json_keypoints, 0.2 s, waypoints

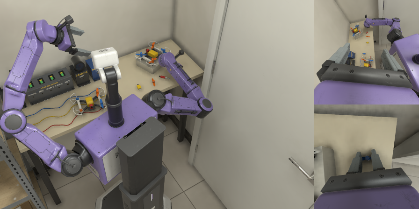R 254 -651 25, 5 -63 -78, -100 -7 -1, 30. L 306 -63 512, -6 -78 -63, -86 36 -37, 94. Base. Camera -637 470 1318, 46 -48 -75, -71 -71 2
{"right": {"points": [248.1, -575.7, 118.5, 278.9, -649.3, 25.5, 229.2, -652.8, 25.2]}, "left": {"points": [312.9, 30.8, 587.1, 256.7, -41.9, 491.1, 354.4, -83.2, 532.8]}, "base": [0.0, 0.0, 0.000]}

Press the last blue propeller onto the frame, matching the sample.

{"right": {"points": [248.0, -575.8, 117.9, 278.8, -649.5, 24.9, 229.2, -653.0, 24.6]}, "left": {"points": [313.0, 30.9, 587.0, 256.8, -41.8, 491.0, 354.6, -83.1, 532.7]}}
